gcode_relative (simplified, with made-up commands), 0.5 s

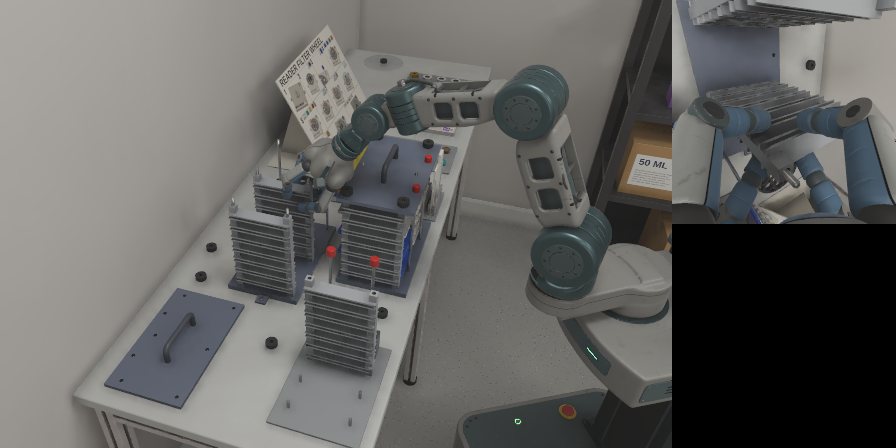R 641 -338 195, 50 -32 -80, 12 -89 43, 40, tips 0 -30 156, 29 0 157, 0 29 157, -29 0 157. Base. Camera 804 726 951, -17 -77 -62, -98 22 1

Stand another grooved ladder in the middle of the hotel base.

G91 G1 X0.0 Y0.0 Z0.0 A-0.1 B-0.2 C0.1 S53.8
M100 (thumb) 0.0 -5.0 1.2
M100 (index) 6.5 0.0 0.7
M100 (middle) 0.0 7.0 0.3
M100 (ring) -10.7 0.0 1.0
